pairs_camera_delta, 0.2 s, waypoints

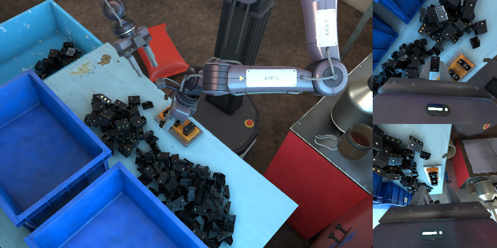R -127 -181 1151, 42 81 42, 70 -58 41, 52. L -60 -3 1108, -46 58 67, 10 -72 69, 22. Base. Camera 1043, 6 -53 -85

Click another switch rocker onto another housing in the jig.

R: position x=+0 y=+0 z=+0 | L: position x=+11 y=-8 z=+9 rotation rx=+7.2 ry=-8.5 rz=-8.4 grip=-22 | base forward=+0 left=+0 turn_left=+0.0
